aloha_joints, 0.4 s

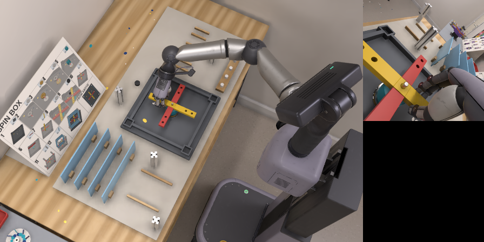R joints 78 42 88 69 -57 -66 -70, 534 -119 86, -9 1 -100, 4 100 0, 16, tips 11 23 105, 19 52 106, 4 53 105, -9 36 47. Torso joints 799. Base. Camera 227 587 1608, 13 -40 -91, -90 -43 6
[1.365, 0.731, 1.540, 1.205, -0.999, -1.159, -1.229, 0.20, 0.011, 0.023, 0.105, 0.019, 0.052, 0.106, 0.004, 0.053, 0.105, -0.009, 0.036, 0.047, 0.799, 0.000, 0.000, 0.000]

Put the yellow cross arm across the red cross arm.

[1.367, 0.732, 1.540, 1.209, -1.000, -1.159, -1.226, 0.21, 0.011, 0.022, 0.105, 0.019, 0.053, 0.106, 0.004, 0.054, 0.105, -0.009, 0.037, 0.047, 0.799, 0.000, 0.000, 0.000]
